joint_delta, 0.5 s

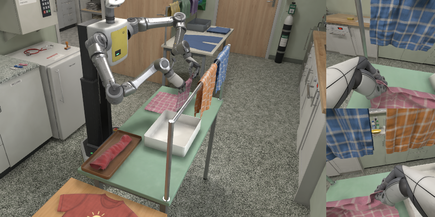R joints 41 41 -39 119 36 -84 103, 659 -114 1014, 7 59 -81, 88 -41 -22, 0, tips 18 46 134, 25 56 136, 5 49 134, -12 52 131. L joints 84 59 -99 119 39 -49 141, 661 90 1015, 6 -59 -81, -89 -39 22, 0, tips 18 -45 134, 26 -54 136, 7 -54 137, -12 -51 131. Torso joints 763. Base. Camera 1157 -1700 1847, -32 80 -51, 92 39 4

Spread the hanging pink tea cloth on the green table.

R503440450379409520543500t503527486i496480492m500494496r500501500 L455421492394474460563500t503473487i494517492m499511494r500499500 T499 B500500500
